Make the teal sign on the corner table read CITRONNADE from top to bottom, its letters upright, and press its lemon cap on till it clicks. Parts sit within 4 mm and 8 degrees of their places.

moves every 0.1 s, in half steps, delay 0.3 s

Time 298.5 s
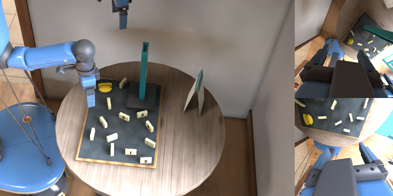C551 R459831517500600500531500405094e384797531 L485810600500600500531500405094e411775618

hold
B499498500
B498494501
B496487502
B493481502
B490474502
B489469503
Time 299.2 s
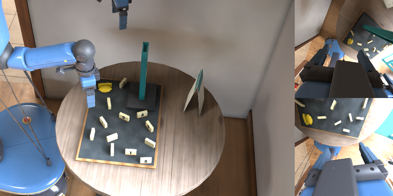C551 R459831515500600500531500405094e385797528 L485811598500600500531500405094e411775616

B488465504
B486462505
B485459505
B485457505
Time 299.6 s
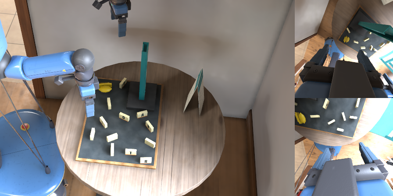C551 R460831502500600500532500405094e385797515 L484810585500600500532500405094e410775603

B485456505
B484455505
B484455505
B485457505
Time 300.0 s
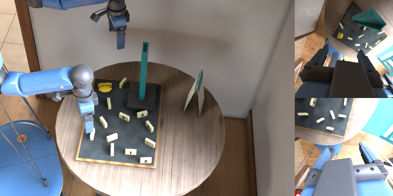C551 R460831484500600500533500406094e385797495 L484810567500600500533500406094e409775584

B486460504
B487464504
B488468504
B490473503
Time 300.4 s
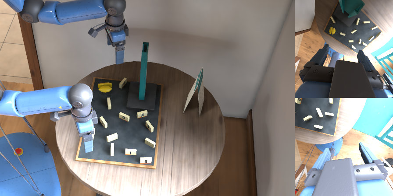C551 R461831464500600500535500406094e386797476 L483810548500600501534501406094e408775564

B492479502
B495484502
B497490501
L500500504
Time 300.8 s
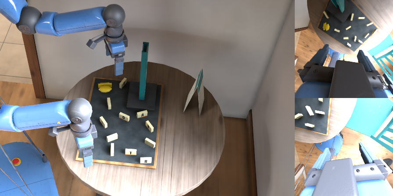C551 R461831452500600500535500407094e386797463 L483810536500600501535501406094e408775552

hold
hold
hold
hold
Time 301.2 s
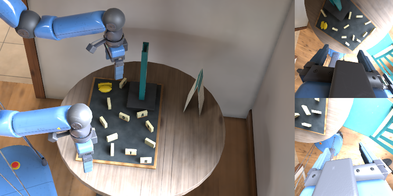C551 R462831450500600500536500407094e386797460 L483811534500600501536501407094e408775549

hold
hold
hold
hold
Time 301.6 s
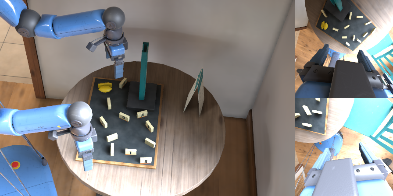C551 R462831451500600500536500407094e386797460 L483810534500600500536500407094e408775549

hold
R499500502
R500508500e500508500 L500508500e500508500
R499522497e500522500 L501522498e500522500
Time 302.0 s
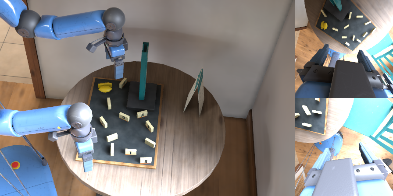C551 R462831450500600500536500407094e386797460 L483810534500600500536500407094e408775549

R501534498e500536500 L498534499e500536500
R500544500e498542499 L500544500e498542499
R499550502e497542501 L500552500e497544501
R499548502e497542501 L500548500e497542501
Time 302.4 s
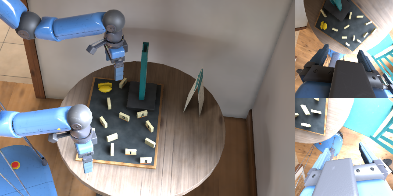C551 R462836450500600500536500407094e386801460 L483815534500600500536500407094e408779549

R500542500e500542500 L500542500e500542500
R500538500e500542500 L500538500e500542500
R500540500e500542500 L498540499e500542500
R500540500e500542500 L500540500e500542500
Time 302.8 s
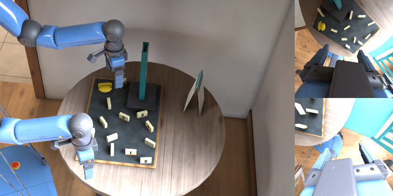C551 R462847451500600500536500407094e386810460 L483826534500600500536500407094e408789549

R500542500e500542500 L500542500e500542500
R500542500e500542500 L499540502e500542500
R498542499e500542500 L499540502e500542500
R498534499e502542501 L500536500e500540500
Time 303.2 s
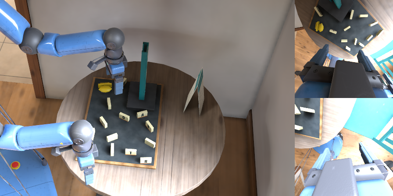C551 R462856451500600500536500407094e386819460 L483835534500600500536500407094e408798549

R500522500e504538500 L498524499e503534499
hold
R500502500 L500500500
hold
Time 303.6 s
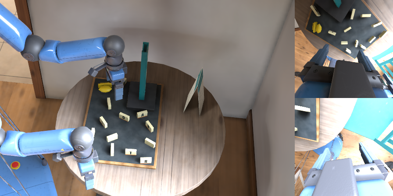C551 R462863450500600500536500407094e386828460 L483843534500600500536500407094e408807549

hold
hold
R501504522500512500460 L488508517500496496460
R501508548501524498460 L473516541498490490460
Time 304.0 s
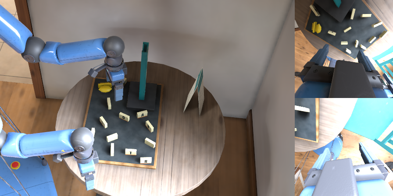C551 R462864450500600500536500407094e386829460 L483842534500600500536500407094e408807549

R503510584501538498460 L455526572498484490460
R504510611500552500460 L439534595499480493500
R507508623500558500460 L430540605500476496500
R510508627502558501469 L429540607500476500460
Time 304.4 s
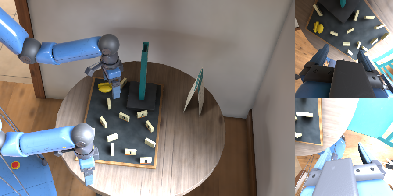C551 R462865461501600500519500402073e385829460 L478846543505600500542497409094e400814554

R515508626502558501500 L428540606500476504460
R517508625502560501500 L428540604501478507500
R520506624503560499500 L430540600501478507500
R522506625503558499500 L434536596499478506500
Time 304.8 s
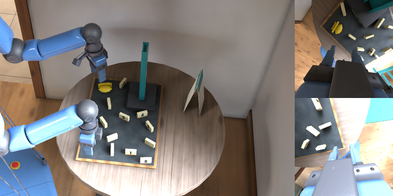C551 R464867488500600499476499403027e392829461 L462854566507600500558496418040e383823562

R524506626502558501500 L449526572499482506500
R525508627502560501500 L467516545499486506500
R529512624503560499500 L487508520
R530516620501558498500
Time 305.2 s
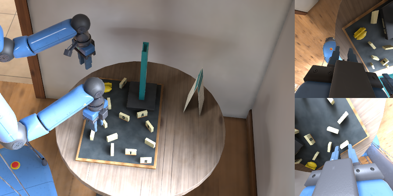C551 R468869515500600499436499423027e404827471 L448862585502600500570498428029e372826566

R530520616501558498500 L501500498
R528526606503556499500
R520528574503546499500
R511526540503532499500
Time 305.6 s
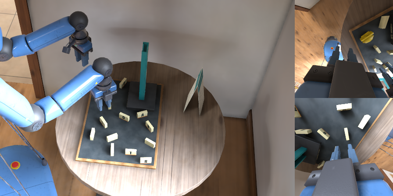C551 R474873541500600499409500458027e416820487 L446863588500600500572500430029e372826567

R504516515502516501500
hold
hold
R503500499501500498500
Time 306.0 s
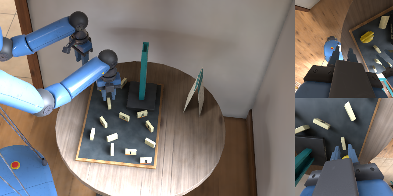C551 R476878552499600499402499482027e421815495 L446863588500600500572500430029e372826567

hold
R500504500
R500522500
R500542500
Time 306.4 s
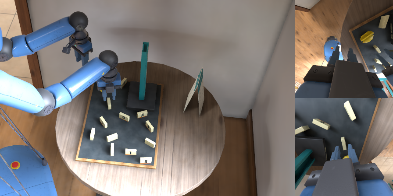C551 R477878552500600500402500482027e421815494 L446863588500600500572500430029e372826567

R500540500
R500528500500500500472
R500514500
hold
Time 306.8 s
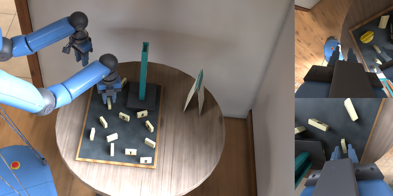C551 R477885552500600500402500482027e422815495 L446863588500600500572500430029e372826567

hold
hold
hold
R500496500
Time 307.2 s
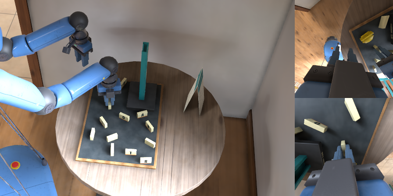C551 R477887552500600500402500482011e422815495 L446863588500600500572500430029e372826567

R500480500
R501460498
R508432492500492500500
R516410483500478500500 L502500501500500500492
R528406471500450500500 L519508502500496500500
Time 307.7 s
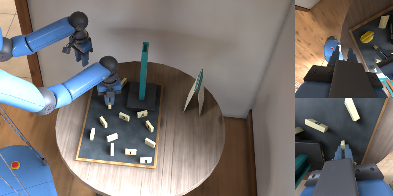C551 R477884552500600500402500482011e422815495 L446863588500600500572500430029e372826567

R539410460500424500500 L540518502500492500500
R549412458499410497500 L575526498500488500500
R552414461500406496500 L604528493500486500500
R554414467502404490500 L616526485500484500500
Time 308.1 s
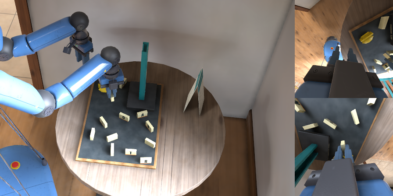C551 R481866547501600501410501457011e424815492 L449864588500600500573500432021e375825568

R554412471503404484500 L614524478500482500500
R553412478503408477500 L605524474501484498500
R552414486502412475500 L596526474501484498500
R553412495498412471500 L570526480501486498500
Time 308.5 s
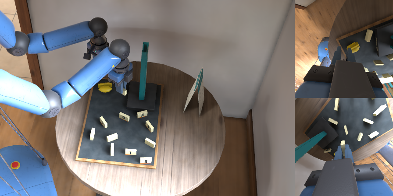C551 R493846540505600504460506408011e430813491 L471871586499600500580500440021e396816570

R552406505494408469500 L540526489501490498500
R549408523489406471500 L517518496
R543410541484408471500
R533420560481408479500 L500500500
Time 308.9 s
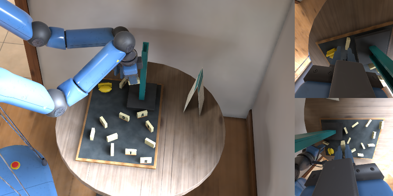C551 R504827537520597513528507404011e436809491 L489877582499600500586501449021e412804570

R522434575478408486500
R511456585475414498500
R498478589471424511500
R492496564471450522500
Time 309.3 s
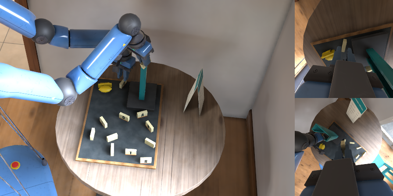C551 R513809548526595518583488446011e445796501 L490878581500600500587500450021e413803570

R490510533475476528500
R491512511484492521500
R495506502491498511500
R496504500
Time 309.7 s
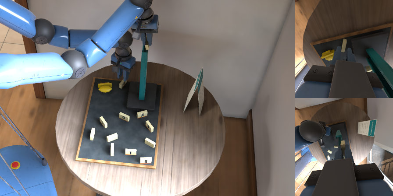C551 R513805563508599506599492492011e452775513 L490878582500600500587500450021e413803570

hold
R498500499
hold
R500500500 L500502500
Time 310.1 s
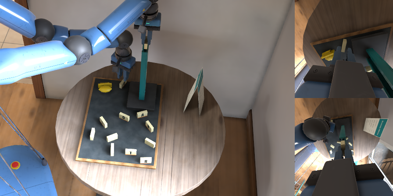C551 R512807564500600500600500495011e453771515 L490878581500600500587500450021e413803570

R500506500 L502518501
R498514499 L502538501
R498522499 L502542501
R498526499500500500510 L500532500500498500479
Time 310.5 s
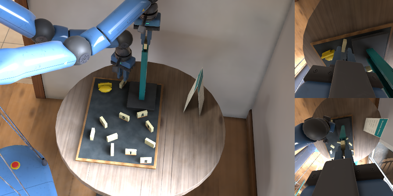C551 R512807564500600500600500495011e453771515 L490879582500600500587500450021e413802570

R500518500500500500508 L500516500
hold
hold
hold
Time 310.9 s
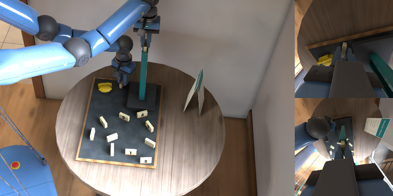C551 R512810564500600500600500494011e453773514 L490887582500600500587500451021e417798571

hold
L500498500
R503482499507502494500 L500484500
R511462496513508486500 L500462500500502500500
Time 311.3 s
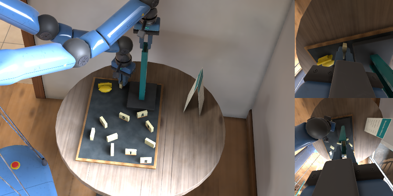C551 R512812564500600500600500494019e452773514 L491887582500600500587500451011e417798571

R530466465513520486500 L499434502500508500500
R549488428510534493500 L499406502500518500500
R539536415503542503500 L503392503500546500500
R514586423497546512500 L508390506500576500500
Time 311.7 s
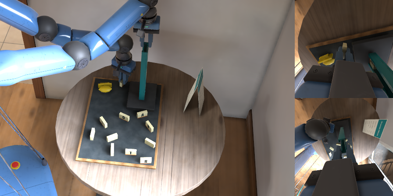C551 R514807563507600506599494490019e452778511 L491881582500600500586500450011e413802570

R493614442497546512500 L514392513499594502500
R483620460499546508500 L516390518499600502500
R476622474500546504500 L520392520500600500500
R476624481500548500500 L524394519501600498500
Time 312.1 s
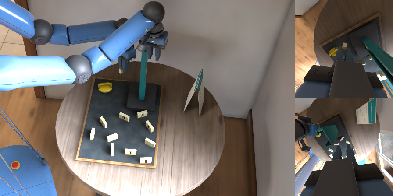C551 R520819546505600505591498459019e453787501 L492858583501600500559500419011e413803571

R477626483501548498500 L530394515504602495500
R481626488503546497500 L537394510506602492500
R486624492503546497500 L545398498507602490500
R491618496502546496500 L548402486510602487500
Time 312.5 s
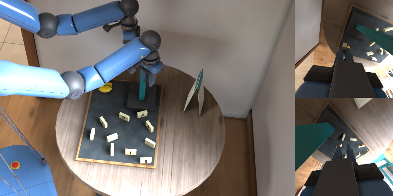C551 R515846541504600503571500429019e445799496 L497835587501600500487500401011e420794574

R494590499502538496500 L545414461511600485500
R497558501502528496500 L541426437512600488500
R500526500501514498500 L530450417511592496500
R500506500501504498500 L518474408509582504500
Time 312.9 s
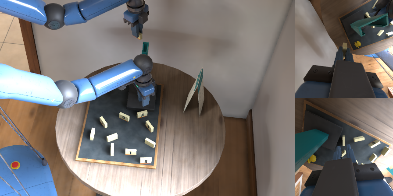C551 R512873539507600503543500410019e442803494 L506813586511599502422510438011e428784572

L507496429503554512500
L498512460499524522500
L496514485498508519500
L496508494500502511500
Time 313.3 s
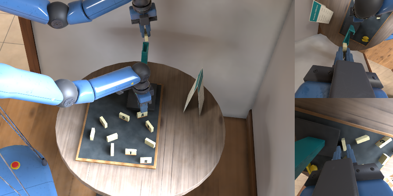C551 R512878539508600503534500406019e442803495 L512804568512599501401512499011e432776564

hold
L498500499
L498500499500500500500
hold
